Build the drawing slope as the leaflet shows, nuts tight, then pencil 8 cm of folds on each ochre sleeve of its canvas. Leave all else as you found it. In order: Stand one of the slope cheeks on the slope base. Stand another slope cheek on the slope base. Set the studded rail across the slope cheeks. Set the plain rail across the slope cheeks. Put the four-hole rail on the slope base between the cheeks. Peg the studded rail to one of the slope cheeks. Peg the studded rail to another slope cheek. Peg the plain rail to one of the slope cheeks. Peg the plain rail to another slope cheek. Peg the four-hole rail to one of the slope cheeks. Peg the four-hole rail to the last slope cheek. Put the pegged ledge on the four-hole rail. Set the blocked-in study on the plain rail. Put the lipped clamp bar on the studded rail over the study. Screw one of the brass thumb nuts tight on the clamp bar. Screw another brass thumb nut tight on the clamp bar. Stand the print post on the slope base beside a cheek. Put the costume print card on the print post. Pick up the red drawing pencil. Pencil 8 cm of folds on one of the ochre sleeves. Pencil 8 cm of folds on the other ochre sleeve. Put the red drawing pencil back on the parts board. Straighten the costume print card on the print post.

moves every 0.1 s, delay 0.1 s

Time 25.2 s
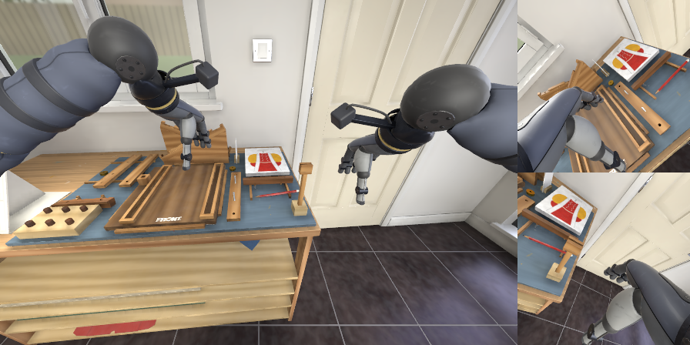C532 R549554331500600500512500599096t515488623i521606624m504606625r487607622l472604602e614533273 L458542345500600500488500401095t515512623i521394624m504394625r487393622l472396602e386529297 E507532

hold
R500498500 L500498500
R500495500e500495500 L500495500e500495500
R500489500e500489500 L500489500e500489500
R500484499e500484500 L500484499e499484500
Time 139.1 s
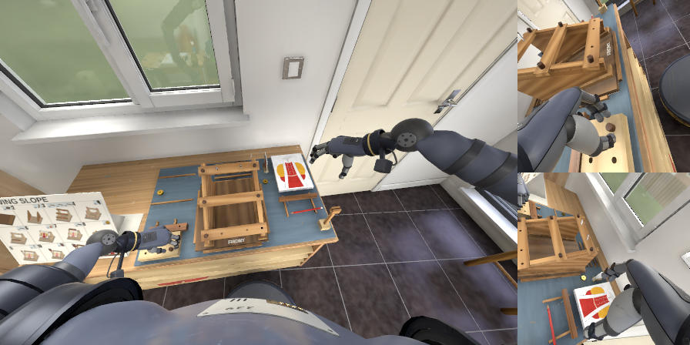C552 R551607341491599507422489562083t516498624i523595626m507596625r490540566l478539560e626556264 L407675297500600500411500454025t515473625i524433625m506433625r490460566l479461559e374592219 E506552

R496554512499519498500t500514500i500489500m500488500 Li500505500m500505500
R496554512499519498500t500514500i500489500m500488500e487524514 L500500499t500495500i500505500m500505500
R495554513499519498500t500512500i500489500m500488500 Lt500495500i500505500m500505500
R494554513498519499500t500501500i500499500m500499500 Lt500495500i500505500m500505500
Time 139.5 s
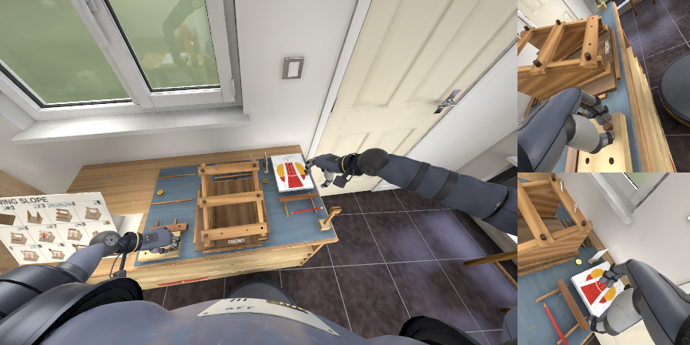C552 R548633347496600505445493583050t515515624i523580626m507580625r490540566l478539560e619569272 L407677297500600500411500454013t515467625i524439625m506439625r490460566l479461559e375593219 E506552

R494554514498519499500t501505499i500497499m500497499r500500498l501501499 Lt500495500i500505500m500505500
R493554513498519498500t500502500i500496500m500497500r500500499l501500500 Lt500499500i500506500m500501500
R492552513498519499500 Lt500496498i500501499m500502499
R492547511498518499500t500500501i500500501m500500501r500500501l500500501e471533508 L500498500t500491497i499502499m500503498r500500499l500500499
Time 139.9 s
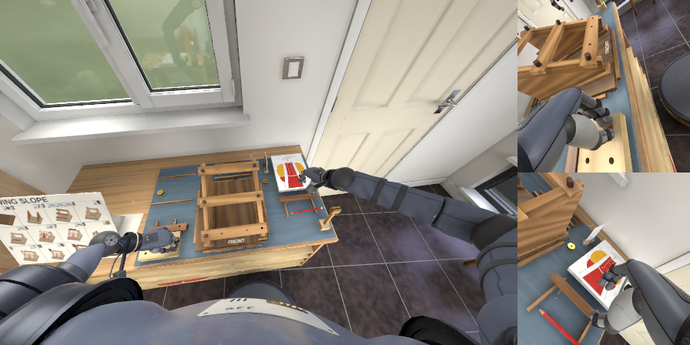C552 R546654352499600502467497594041t515519624i523576625m507576625r490540565l479539559e611582276 L407677297500600500411500454008t515466625i524444626m506442626r490460566l479461559e375593219 E506552

R493540508499515499500t500506499i500498499m500498499r500500499l500500499e474526507 L499492500t501486496i499503498m500505497r500500497l500500497
R496523505500509499500t500502500m500499500r500500501l499500500 L499482500t501487496i499505498m500506497
Rt500501500i500499500l500500501 L501473501499499500500i499506498r500500497
R501500500t500498501r500500501l500500501 L507466509493499502500r500500497l501499498
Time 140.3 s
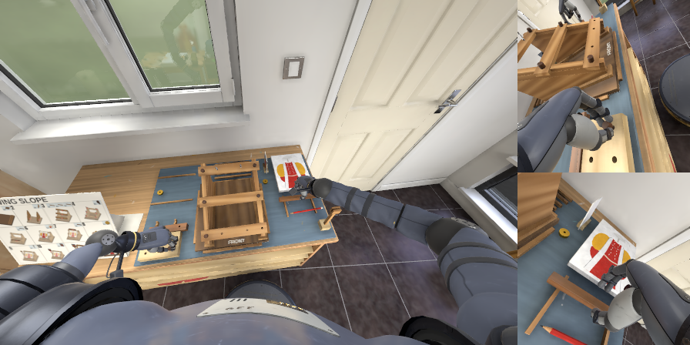C552 R543670356500600500487500599035t515523624i523572625m507573625r490540566l478539559e601593278 L407671297500600500411500454005t515464624i524443625m506442625r490460563l479460556e373589218 E506552

L513463518487498504500l501499498
Rt500499500 L520464525485497504500m499507497r500500497l500499498
L527465527485496504500
L532466525487494505500r500499497l500500498
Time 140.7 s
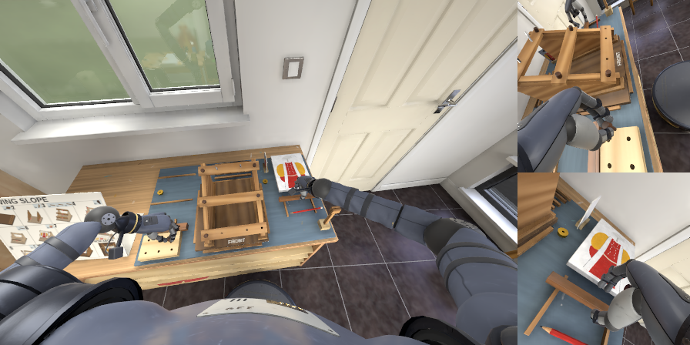C552 R543670356500600500488500599037t515521625i524573626m507573625r490540566l478539560e601593278 L414656304495598482413486452005t515464624i524443625m506442625r491460560l479459554e365584237 E506552

L536468521490494505500
L541471517493494504500l500499498
L545474515495493504500r499499498e520527536
L547477512498492504500e526530534
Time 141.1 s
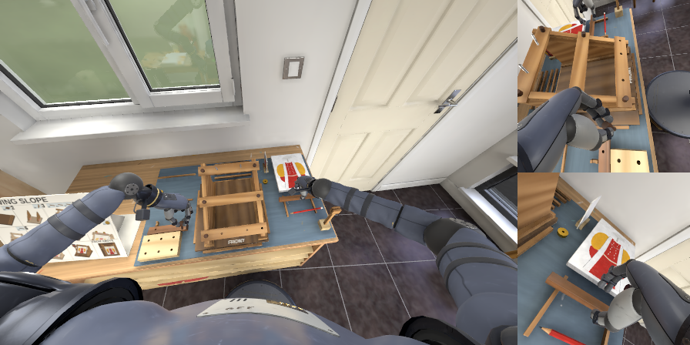C552 R543670356500600500488500599037t515521624i524573626m507573625r490540566l478539560e601593279 L430642312489594467419473448005t515463624i524444625m506442625r491459557l479459552e370591255 E506552

L548480509500493503500
L550483506502493503500r500498499l500500499
L551486503504493503500
L552490499506493502500
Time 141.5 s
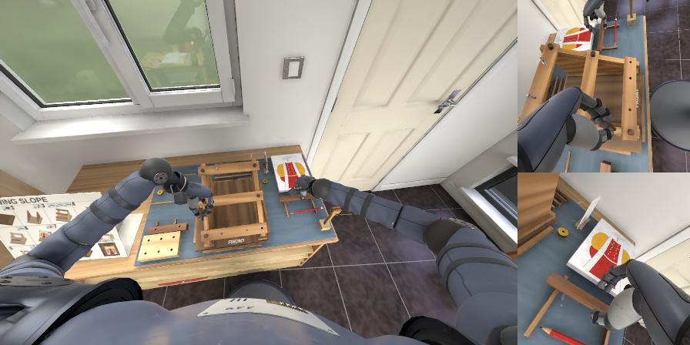C552 R543670356500600500488500599037t515521624i524573626m507573625r490540566l478539560e601593278 L449635315488593466426469440005t515463624i524444625m506442625r490458556l478458551e380600266 E506552

L552494495507494501500
R500500500 L551499491509494501500
L550505488511494500500
L549511485513495499500
